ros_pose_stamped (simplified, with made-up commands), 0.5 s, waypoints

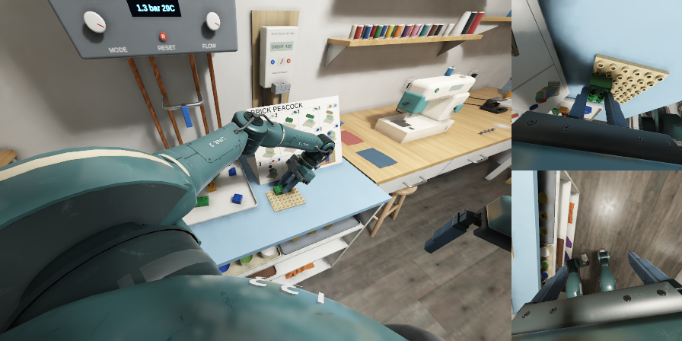R 394 -135 1008, 0 0 -100, 0 -100 0, 110. L 490 285 811, -53 30 -79, -49 -87 0, 30. Base. Head 43 42. Camera 90 57 1299, 54 51 -67, 68 -73 0
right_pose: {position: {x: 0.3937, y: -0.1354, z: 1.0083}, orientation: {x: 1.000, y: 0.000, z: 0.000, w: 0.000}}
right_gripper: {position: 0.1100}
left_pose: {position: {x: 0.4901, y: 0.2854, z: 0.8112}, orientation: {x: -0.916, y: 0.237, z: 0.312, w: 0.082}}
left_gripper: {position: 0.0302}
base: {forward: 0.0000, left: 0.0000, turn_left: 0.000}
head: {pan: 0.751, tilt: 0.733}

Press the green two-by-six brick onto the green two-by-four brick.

right_pose: {position: {x: 0.3937, y: -0.1352, z: 1.0084}, orientation: {x: 1.000, y: 0.000, z: 0.000, w: 0.000}}
left_pose: {position: {x: 0.4899, y: 0.2855, z: 0.8092}, orientation: {x: -0.915, y: 0.244, z: 0.312, w: 0.081}}
left_gripper: {position: 0.0462}
base: {forward: 0.0000, left: -0.0001, turn_left: 0.000}
head: {pan: 0.748, tilt: 0.733}
